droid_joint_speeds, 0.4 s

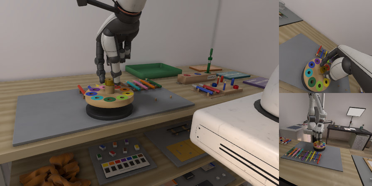R joints -43 1 136 -73 37 92, 460 248 115, 2 -1 -100, 99 -10 2, 0, tips 4 50 177, 39 80 179, 9 63 99, -14 59 89, -30 58 80. Torso joints 507. Base. Camera -51 464 273, 79 -50 -35, -52 -85 4

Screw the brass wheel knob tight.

[0.00, 0.00, 0.00, 0.00, 0.00, 0.00, 1.00, 0.016, -0.006, 0.000, -0.009, 0.002, -0.002, 0.000, 0.000, 0.000, 0.000, 0.000, 0.000, 0.000, 0.000, 0.000, 0.000, 0.000, 0.000, 0.000]
